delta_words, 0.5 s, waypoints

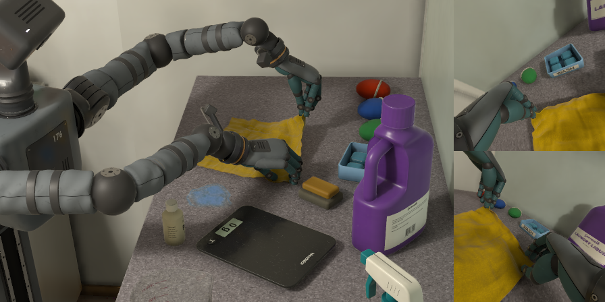R 75 861 1376, 27 91 32, 94 -32 10, 21, tips 16 33 124, 22 69 126, 4 69 126, -13 67 122, -29 70 110. L 144 806 1560, 4 100 0, -100 4 4, 0, tips 14 -41 126, 22 -50 125, 4 -48 126, -13 -47 121, -28 -49 110. Camera 879, -2 50 86, 100 5 0

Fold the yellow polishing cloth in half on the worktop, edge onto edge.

R right 7 down 1 away 1 tipaway 3 ccw 1 tipleft 5 open 26t498478499i499503499m500504500r501506499l501505499 L left 2 up 2 tipaway 0t503478493i499510496m500505497r500499500l500500500
